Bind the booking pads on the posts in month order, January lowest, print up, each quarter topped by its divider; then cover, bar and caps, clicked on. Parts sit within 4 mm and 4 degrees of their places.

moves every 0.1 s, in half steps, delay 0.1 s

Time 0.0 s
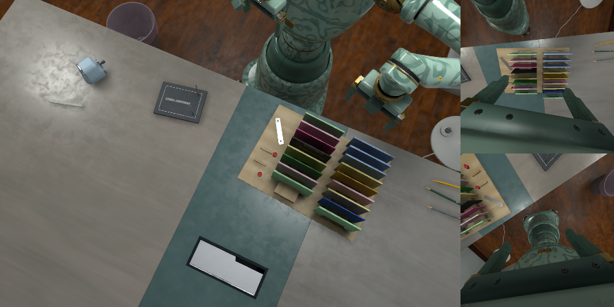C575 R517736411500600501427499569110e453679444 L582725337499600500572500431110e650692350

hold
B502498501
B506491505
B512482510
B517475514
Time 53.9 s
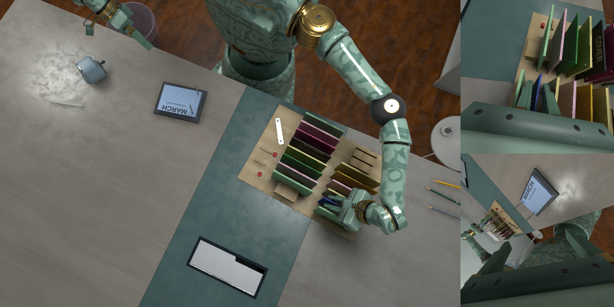C575 R427759409558577475454557568110e380745488 L569792288446579530550501587019e601739343

hold
hold
hold
hold
L500466502
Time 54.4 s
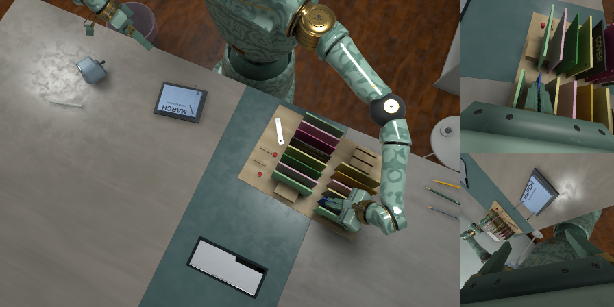C575 R427759409558577475454557568110e380745488 L569792288447579530550500587003e601739343

L500432502
L500404502
L497394503
L481396512506500499500
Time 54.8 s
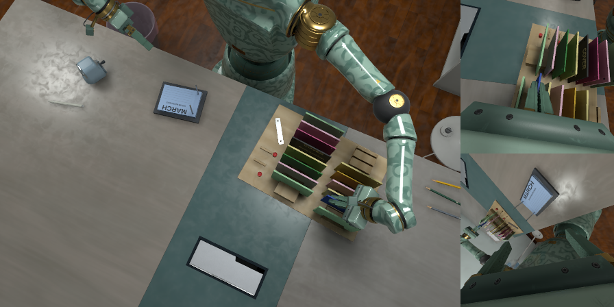C575 R427759409558577475454557568110e380745488 L569774288446579530550501587003e602734344

L461410526513498497500
L436438545520498494500e500480500
L416468558527498492500
L408490567530498493500
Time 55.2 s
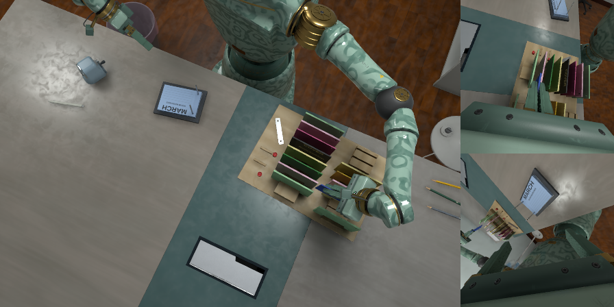C575 R427759409558577475454557568110e380745488 L554760299450576541548484586003e602730345

L404504568531498491500
L404510566531498491500
L404512566530498493500
L406512566530496493500
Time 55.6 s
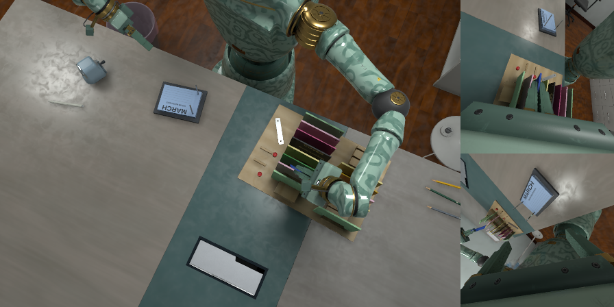C575 R427759409558577475454557568110e380745488 L536762311455570555545465582003e599732342

L407512564531496491500e470502481
L404512566531498491500
L403512563530496493500
L404512566530496493500
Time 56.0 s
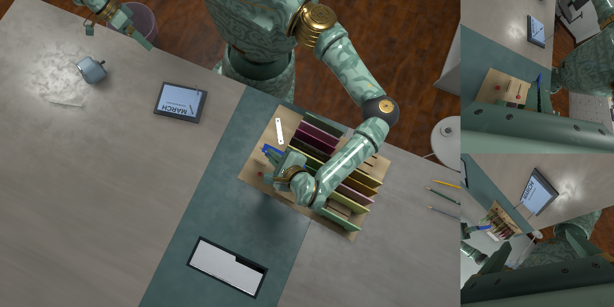C575 R427759409558577475454557568110e380745488 L516765325459559569540444572003e591733337

L405510564530496493500
L405510564529496490500
L405512564531496491500
L405512564530496493500e433522478
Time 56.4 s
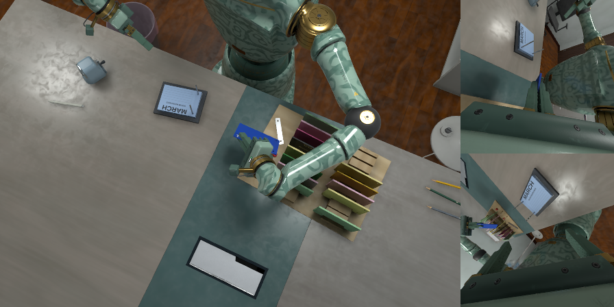C575 R427759409558577475454557568110e380745488 L496767339461546580534427559003e579738332

L405512564530496493500e432522482
L403510563529496490500
L403510563529496490500
L403510563531494491500
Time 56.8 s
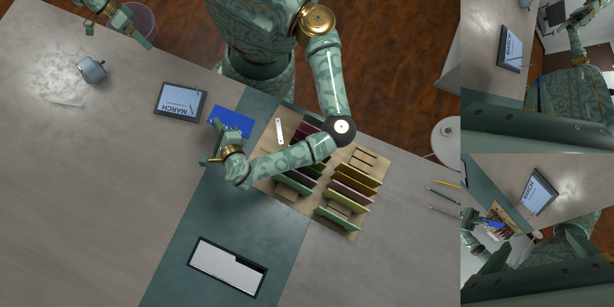C575 R427759409558577475454557568110e380745487 L473769354463529589527412540003e563743329

L403510562531494491500
L406512558529496490500
L406512558529496490500e417536513
L411512555529494492500e422536519
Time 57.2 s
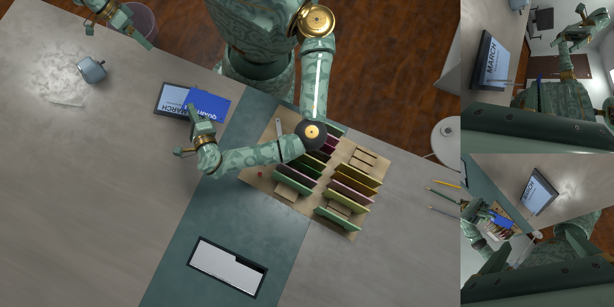C575 R427759409558577475454557568110e380745488 L456771365464514592520405522003e546751331

L416514552526494494500
L423518548522496493500
L430522543520496492500
L445526534518496494500
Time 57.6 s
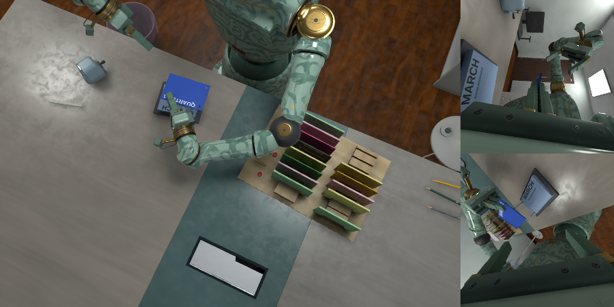C575 R427759409558577475454557568110e380745488 L440774375463500593515401506003e530759336

L461528526513496497500
L476526515509496498500
L486520507
L495512503
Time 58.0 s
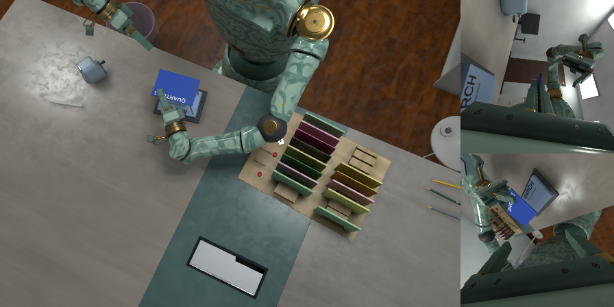C575 R427759409558577475454557568110e380745488 L434780379461494592513401499003e524764341

L500506502
hold
hold
L500506500
L500514500
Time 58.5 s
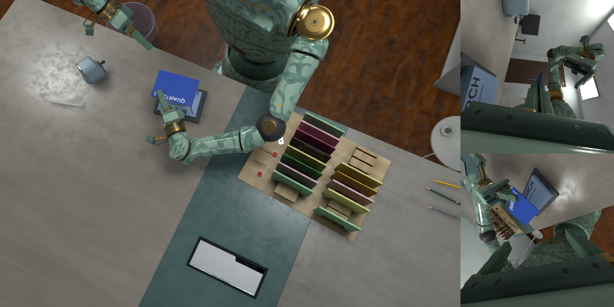C575 R427759409558577475454557568110e380745488 L433781379461494592513401499003e524765341

L502518500498502500500
L501518502
L500516502
L500512500
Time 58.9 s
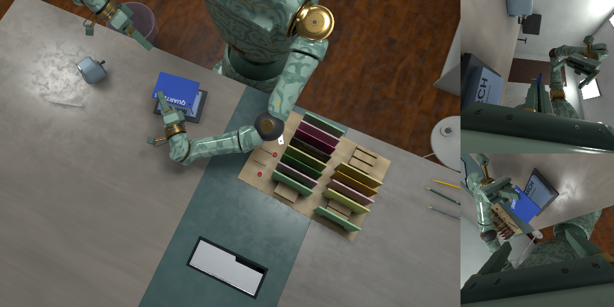C575 R427759409558577475454557568110e380745488 L433785379461495592512401500003e522767343

L502506500
L501502502
hold
L500500500
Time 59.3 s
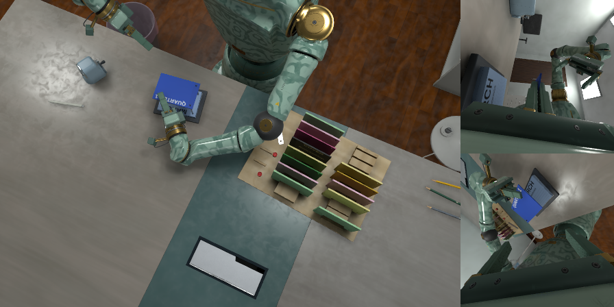C575 R427759409558577475454557568110e380745488 L433786379461495592512401500003e522767343

hold
hold
L502518500
L502538500
L500544502
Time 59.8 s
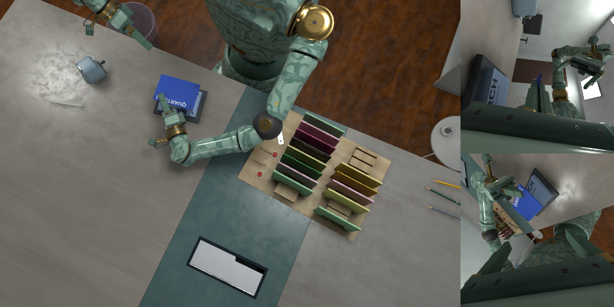C575 R427759409558577475454557568110e380745488 L433790379461495592513401500003e521769345

L500540502500500500540
L501522502500500500540
L502508500500500500535
hold
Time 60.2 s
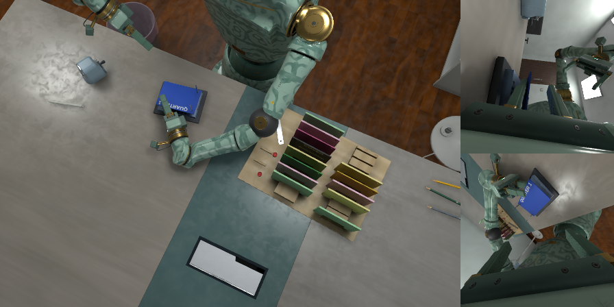C575 R427759409558577475454557568110e380745488 L433796379461495592513401500046e519772347

hold
hold
L498502467496490499500
L500504432492480498500
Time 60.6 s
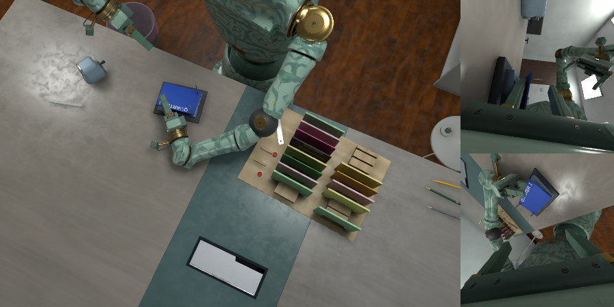C575 R427759409558577475454557568110e380745488 L433796376459496591512401501046e520771347

L516498413488478499500
L536490410483482502500e555470457
L561476422478492505500
L581466437474500506500
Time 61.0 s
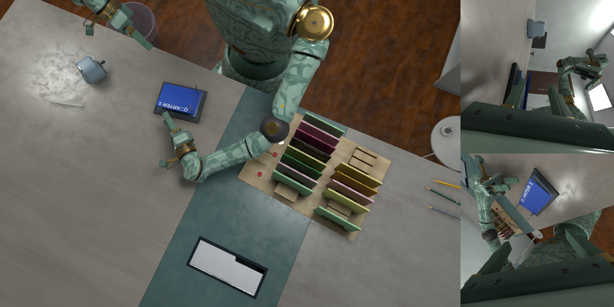C575 R426759409558577475454557568110e380745488 L442793357448508585513402517046e531766338

L589462447472504506500
L592460448471506508473
L592460448471508508500
L592460448471508508500
